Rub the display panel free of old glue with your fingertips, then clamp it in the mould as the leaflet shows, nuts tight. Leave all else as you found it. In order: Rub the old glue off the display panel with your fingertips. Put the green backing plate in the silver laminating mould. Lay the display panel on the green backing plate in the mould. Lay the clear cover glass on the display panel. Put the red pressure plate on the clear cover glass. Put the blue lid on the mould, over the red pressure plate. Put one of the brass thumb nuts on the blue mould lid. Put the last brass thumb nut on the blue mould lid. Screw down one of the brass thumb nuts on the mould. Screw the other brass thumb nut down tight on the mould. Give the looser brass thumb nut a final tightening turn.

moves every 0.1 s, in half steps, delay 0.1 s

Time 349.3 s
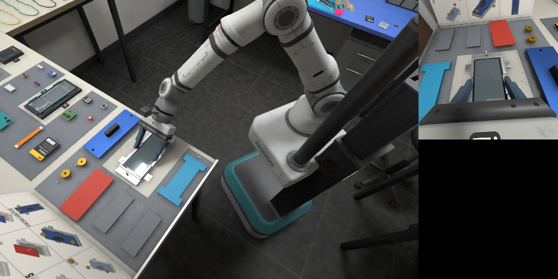C558 R458669336461567437415500553072e546563381

R500502500
R499502496
R497504495
R496504492
hold
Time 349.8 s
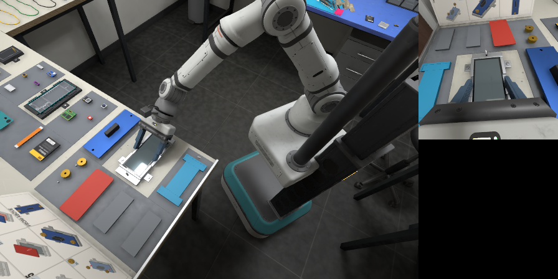C558 R458669336461567436415500552072e546564381

hold
hold
R500500500500500500500
hold
hold
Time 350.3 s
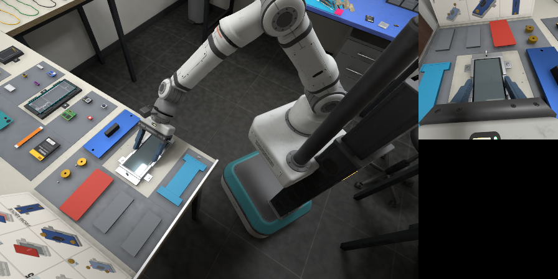C558 R458669336462567436415501552072e545564381

hold
R500500500500500500516
hold
hold
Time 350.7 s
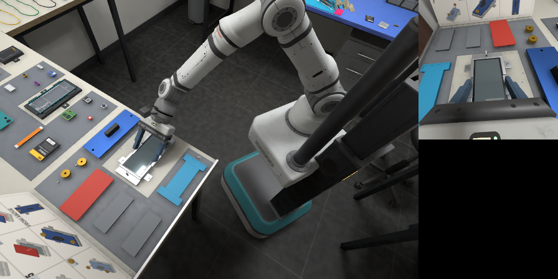C558 R458669336462567436415501552080e545564381

hold
R500498500
R497478497
R492456491502500501500
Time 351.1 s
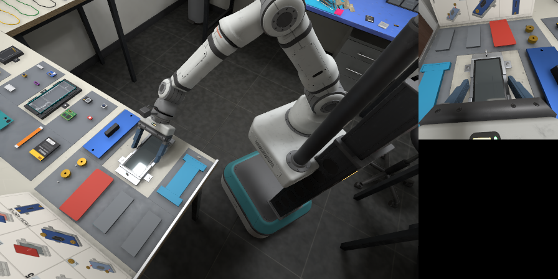C558 R458669336462567436415501552088e545564381

R471452472
R447468450499500502500
R426488435499498502500
R423496432
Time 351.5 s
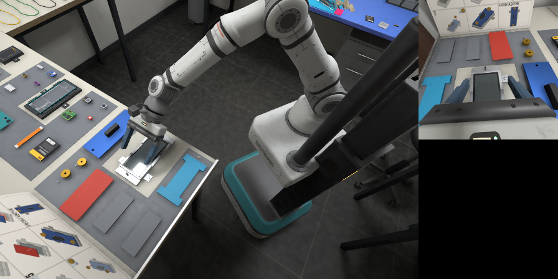C558 R450661329462567436414500552088e546563378

R423498432500498500500
R422498429498498499500
R422500429497498501500
R422500429
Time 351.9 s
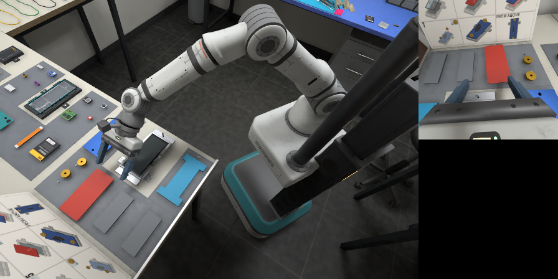C558 R435661314463567436413501550088e537575371

R423502432499498502500
R428508435499496502500
R447520454
R472532476497500501500
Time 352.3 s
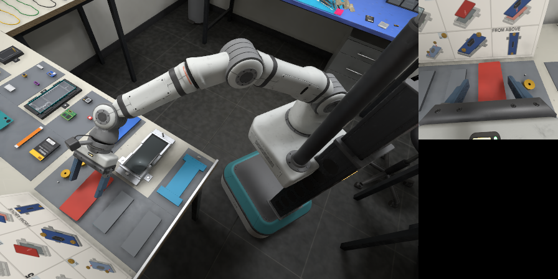C558 R420662301464567435412500548088e527592364

R492524493
hold
hold
R500500500
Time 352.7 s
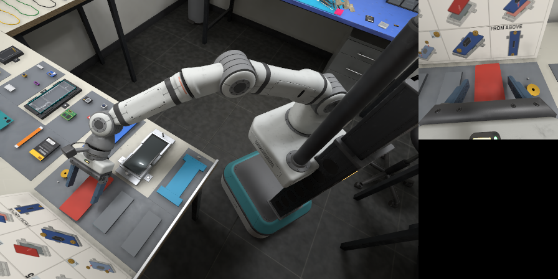C558 R418666299464566434413500548088e525599362

R499502502500500500496
R501510503
R504518508
R505524506
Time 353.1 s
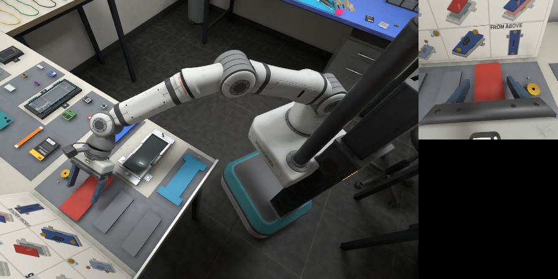C558 R418667299464566434413500548084e524599363

R503522505
R502514501
hold
hold
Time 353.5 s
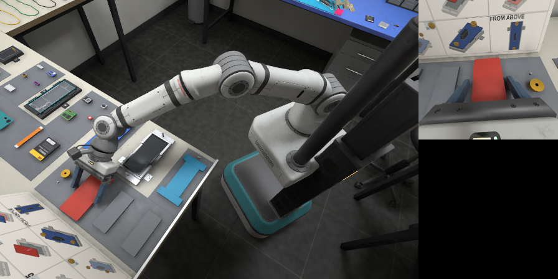C558 R419671300464566434413500548084e524600363

hold
hold
R500500500500500500494
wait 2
R500498500500500500494
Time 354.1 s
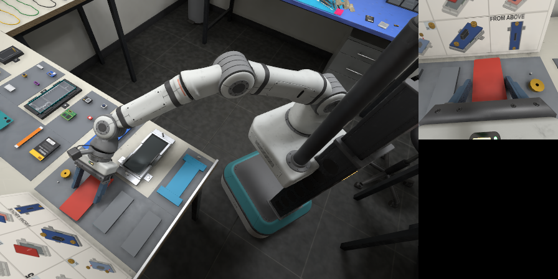C558 R419671300464566434413500548078e524600363

hold
R500498500500500500494
hold
R500500500500500500494
R502490501
R503462503
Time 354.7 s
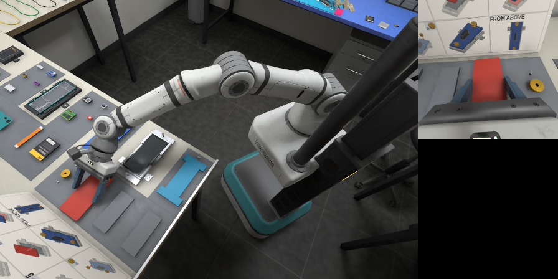C558 R419671300464566434413500548072e524600363

R515442513
R540448538
R563466558500502500500
R576482570
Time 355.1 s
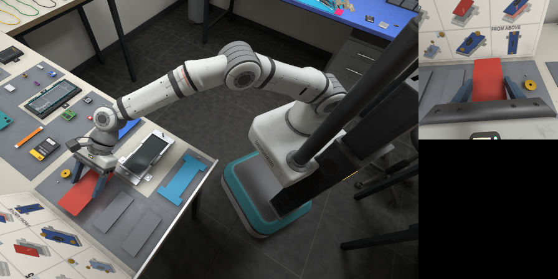C558 R422663303464566434413500549072e528591365

R580496572503502499500
R580502572
R582502572501502498500
R581500574
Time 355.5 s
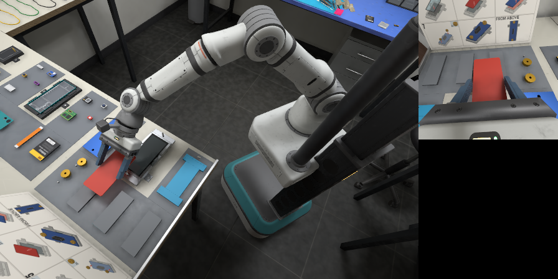C558 R437660317462566435413500550072e538573372

R579504574501502498500
R577508568
R563518558
R536530532500500500500
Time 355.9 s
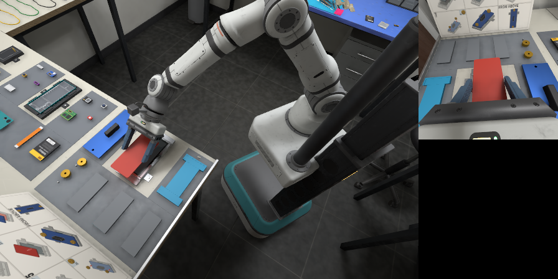C558 R453661332461566436414500552072e547562379

R511536512
hold
R500506500
hold
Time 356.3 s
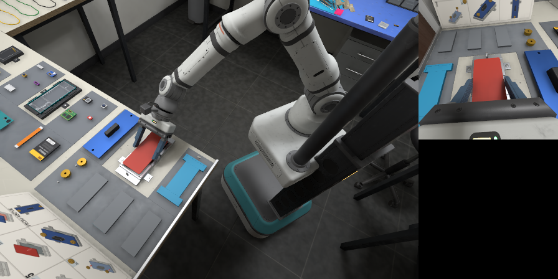C558 R458667336461566436414500552072e547562381

hold
R500506500
R500510500
R501512498
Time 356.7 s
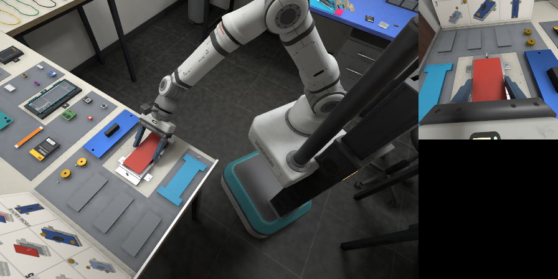C558 R458667336461566436414500552072e547563381

R501510498
R500506500
R500504500
R498502499
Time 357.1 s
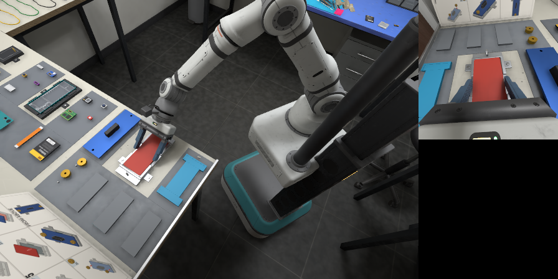C558 R458669336461566436414500552072e546564381

R499502496
R497504495
R496506492
hold
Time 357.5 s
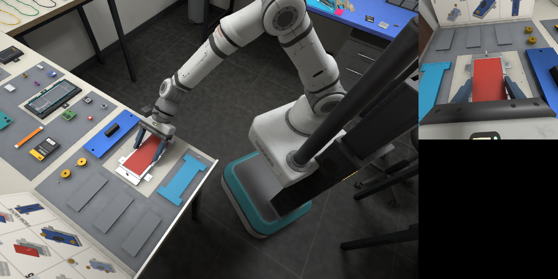C558 R458669336461566436415499552072e546564381

R497506495501500498500
hold
hold
hold
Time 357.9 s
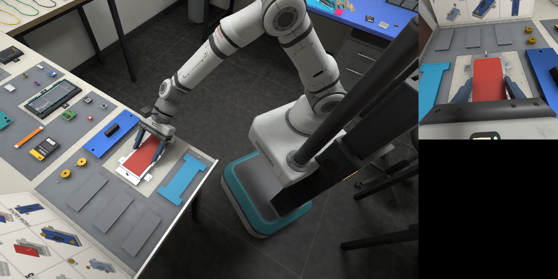C558 R457669336461567437415499552072e546564380

hold
hold
hold
hold
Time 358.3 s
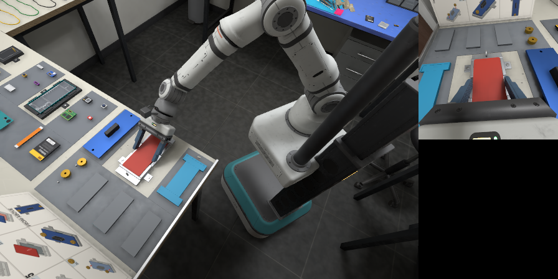C558 R457669336461567436415499552072e545564380

hold
R500500500500500500500
hold
hold
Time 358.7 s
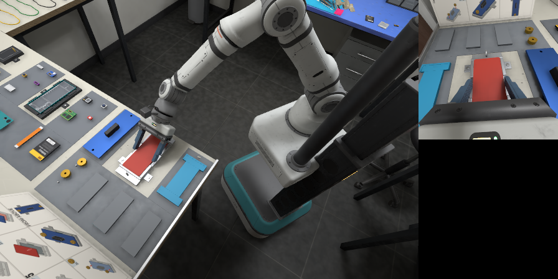C558 R457669336461567437415499552072e546564380

hold
R498500499500500500511
hold
hold
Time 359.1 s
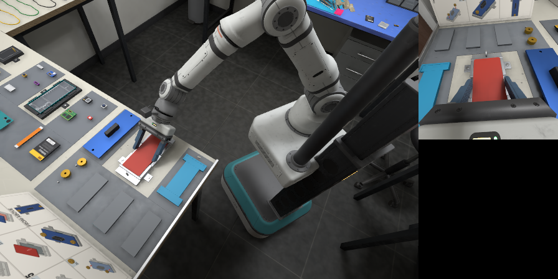C558 R457669336460566437415499552072e546564381

hold
R500498500
R497478501498500499500
R490452505
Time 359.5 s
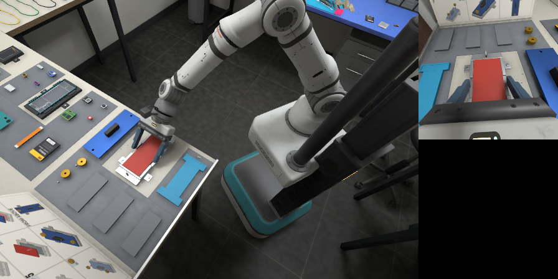C558 R457669336461566437415499552083e546564380

R462452521
R430472541
R407494554
R404500558
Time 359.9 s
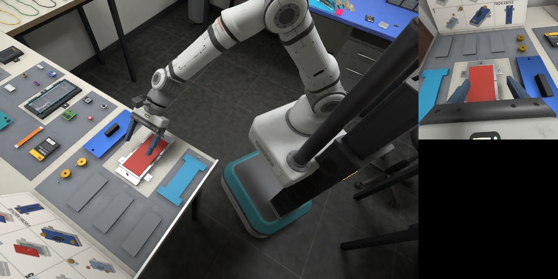C558 R450661340461566436415500552083e545564383

R407502556500498500500
R409502555
R424502547
R445500535
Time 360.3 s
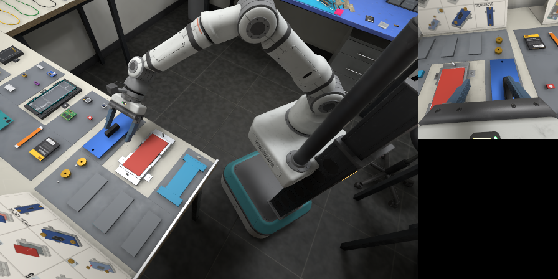C558 R431662351462567436414500551083e534576389

R469498518
R487500507
hold
hold
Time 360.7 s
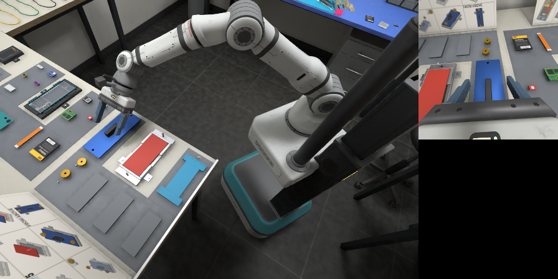C558 R423662356462567436414500551083e530582391

R504514501497504501460
R507526504497506501460
R506534506499504502460
R503528503500502500460
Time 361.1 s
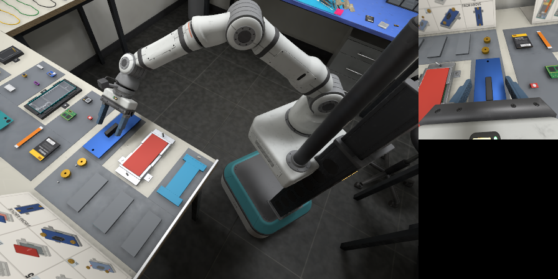C558 R424664356460566436415500553072e530582391

R500518500500500500500
hold
hold
hold
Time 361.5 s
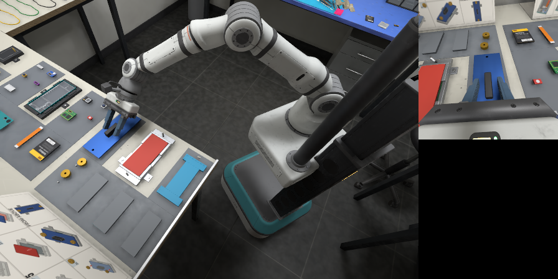C558 R424668357460565436415500553036e529584391

R500500500500500500468
hold
hold
hold
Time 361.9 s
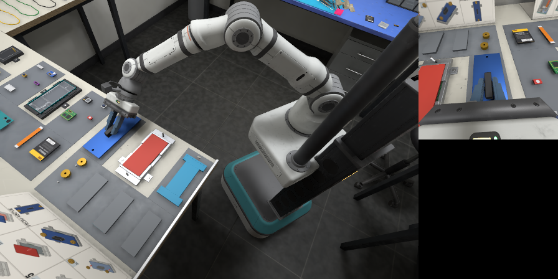C558 R424668357460565436415500553016e529584391

R503494499
R505468497
R514440490
R545438472
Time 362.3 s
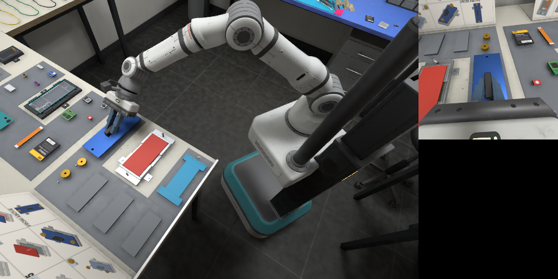C558 R425665356460566436416500553016e530582391

R576460453
R592482441500498500500
R597492439
R597498439
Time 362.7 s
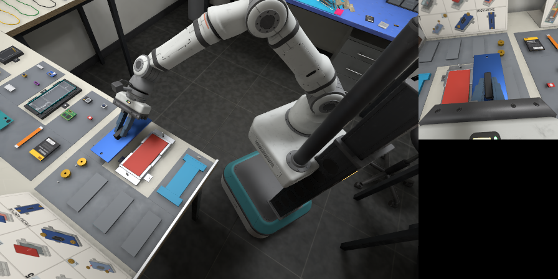C558 R439658347460565436415500553016e539569387

R592500441
R571506455501498498500
R545512472
R521510488
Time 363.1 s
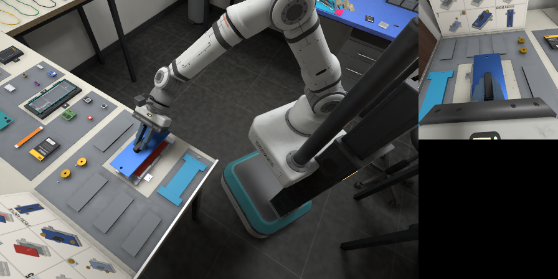C558 R456659336460566436415500553016e549560382

hold
hold
hold
R499500502
R499504502
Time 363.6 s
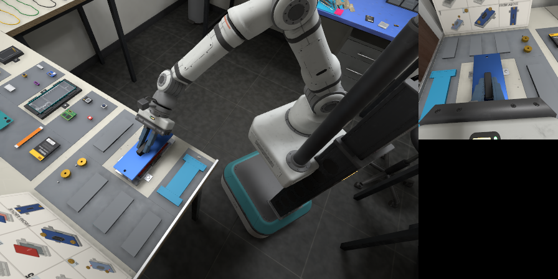C558 R457660335461566436415500552016e550560381

R500508500499498502500
R500510500
R502510501
R502510501
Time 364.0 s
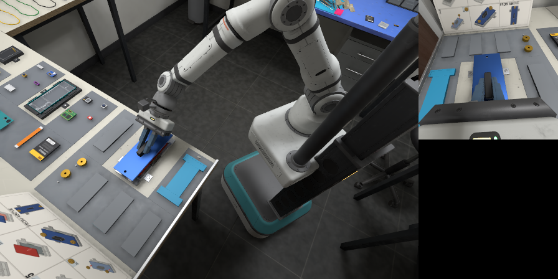C558 R457661335461565435414500552016e549561381

R500510500
R500510500
R500510500
R502510501
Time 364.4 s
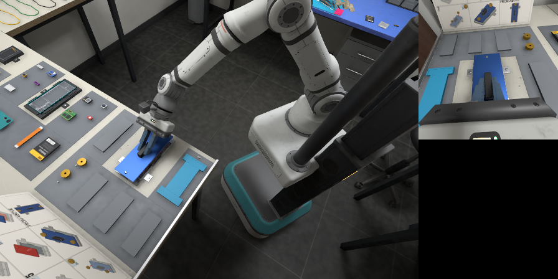C558 R457664335461565435414500552016e548562381

R502510501
R500506500
R499502497
R498500499
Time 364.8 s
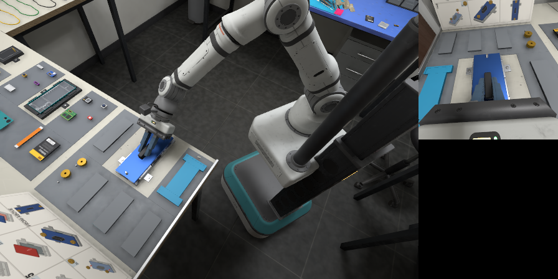C558 R457666335461565435414500552016e547563381

R499500504
R501500504
R503500503
R504500499
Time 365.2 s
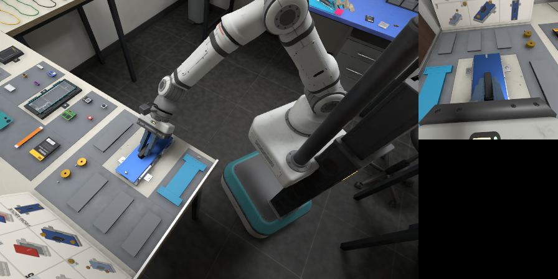C558 R457666335461565435415500552016e547563381

R503500497
hold
R498498499
hold
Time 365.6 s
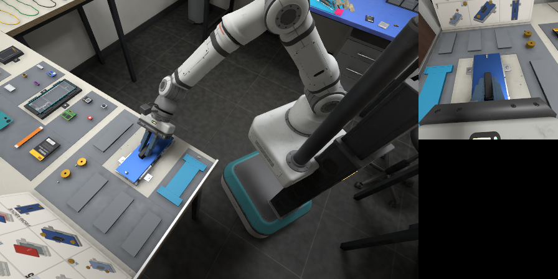C558 R457666335460565435415500552016e547562381

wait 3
R500500500
R500502500
R501502498
R499502497
R498502499
R499502502
R501502504
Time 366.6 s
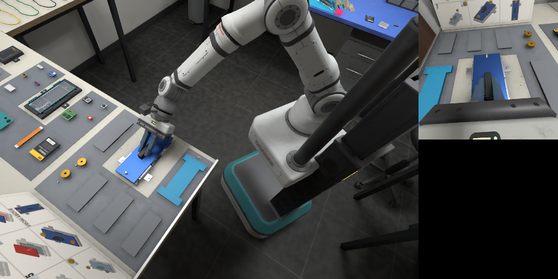C558 R457666335461565435414500552016e547563381

R503502505
R504502501
R503502497
hold
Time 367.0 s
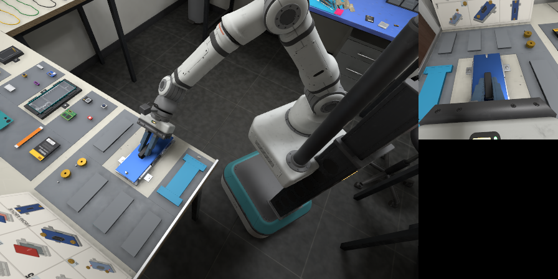C558 R457666336461565435414500552016e547563381

R499502497
R498502499
hold
hold
R500498500
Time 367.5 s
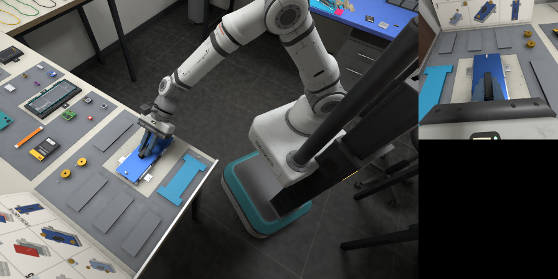C558 R457666335461565435414500552016e547563381

hold
hold
hold
R500500500500500500526
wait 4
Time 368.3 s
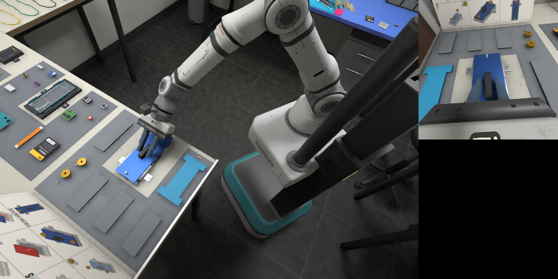C558 R457666335461565435414500552033e547563381

hold
R498492499
R488466498
R466448494500502500500
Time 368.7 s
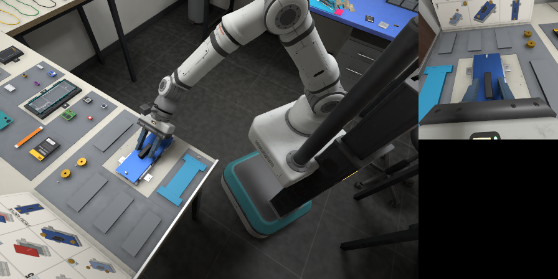C558 R457666335461565435414500552042e547562381

R429458486497504501500
R398482478497506501500
R379498476495508503500
R379498476495508503500
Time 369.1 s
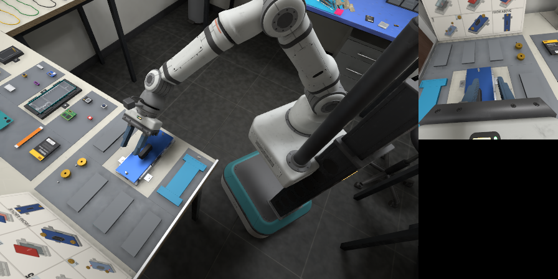C558 R445658333459565436416500554042e544566380

R379498478495508503500
R379502478497508503500
R381508477496508505500
R397518480496508505500
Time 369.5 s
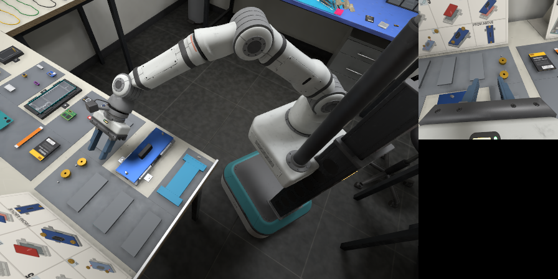C558 R420658328455563436418501558042e530582377

R433536487
R470542495
R492526498
hold
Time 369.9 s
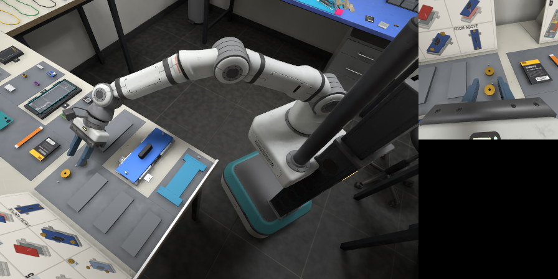C558 R406664325452561437420500560042e522599375

hold
hold
R503512503500500500496
R506522506
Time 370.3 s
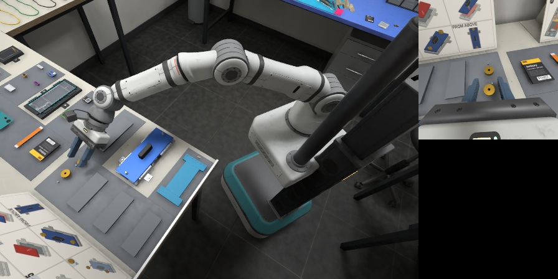C558 R406665325452561437420500561042e521600375

R506528508
R503522503
hold
R500504500
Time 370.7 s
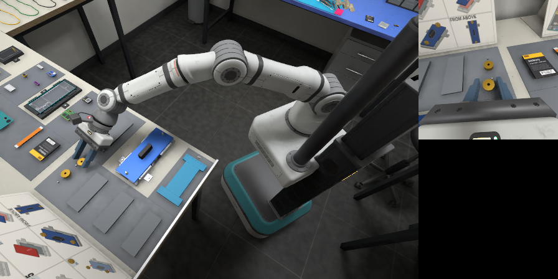C558 R407670326452561437420500561038e521601375

hold
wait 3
R500500500500500500492
hold
hold
